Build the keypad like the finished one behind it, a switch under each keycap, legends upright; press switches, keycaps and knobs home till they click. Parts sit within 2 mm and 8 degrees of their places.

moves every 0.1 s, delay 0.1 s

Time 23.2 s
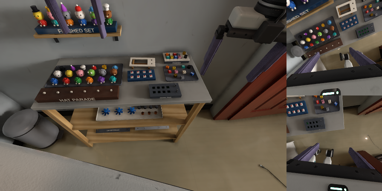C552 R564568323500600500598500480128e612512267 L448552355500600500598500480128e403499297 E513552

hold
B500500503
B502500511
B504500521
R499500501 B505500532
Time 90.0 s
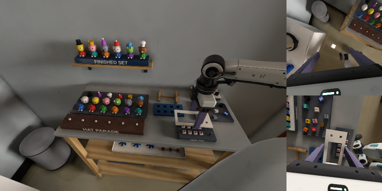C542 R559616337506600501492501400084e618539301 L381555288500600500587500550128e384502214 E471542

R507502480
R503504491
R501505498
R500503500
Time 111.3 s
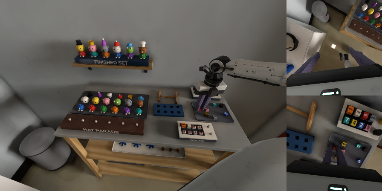C542 R576628365500600500600500509017e616541304 L381555288500600500587500550128e384503214 E471542

R499483499500501500500
R497479496500506500500
R495480491500514500500
R490485482500528500500
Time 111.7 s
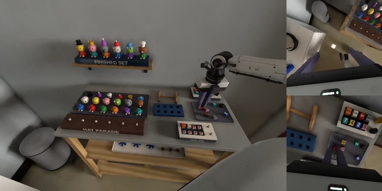C542 R575622364500600500600500505017e617540303 L381555288500600500587500550128e384503214 E471542

R485490475500540500500
R483495470499547501500
R482499468499551501500
R481500468500552500500
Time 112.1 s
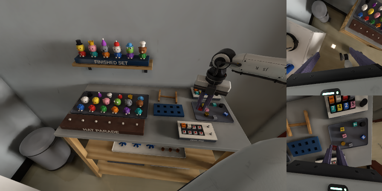C542 R570617356501600501592500460017e620539299 L381555288500600500587500550128e384503214 E471542

R481500468500552500500
R482501469499550501500
R484502472499545501500
R488503480500533501500
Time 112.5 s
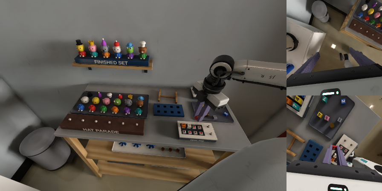C542 R562617339501600500528500404017e622539296 L381555288500600500587500550128e384503214 E471542

R493504488500520501500
R497505494499510500500
R499505499
R500503501500500500500
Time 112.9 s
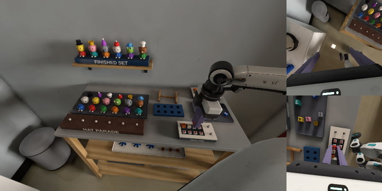C542 R558619333500600500493500400017e622539296 L381555288500600500587500550128e384503214 E471542

hold
hold
hold
R500502500
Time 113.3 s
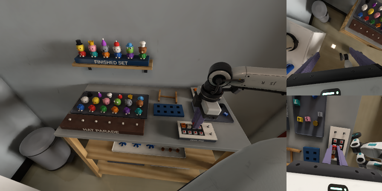C542 R558619333500600500493500400017e622539296 L381555288500600500587500550128e384503214 E471542

R500505500
R500506500
R500507500
R500508500
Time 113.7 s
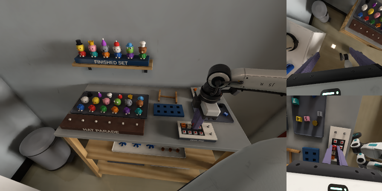C542 R558621333500600500493500400017e622539296 L381555288500600500587500550128e384503214 E471542

R500509500
R500513500
R500517500
hold
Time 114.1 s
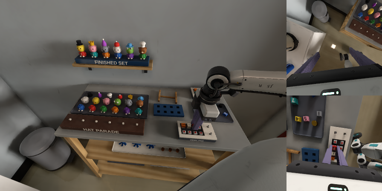C542 R558623334500600501493501400018e622539297 L381555288500600500587500550128e384503215 E471542

R500515500
hold
hold
R500507500
R500501500498500500510
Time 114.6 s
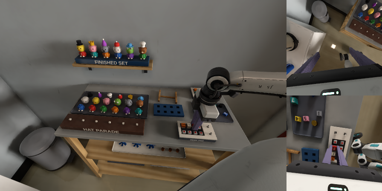C542 R558623334500600501493501400017e622539297 L381555288500600500587500550128e384503215 E471542

R500500500
R499500500499500500503
hold
hold
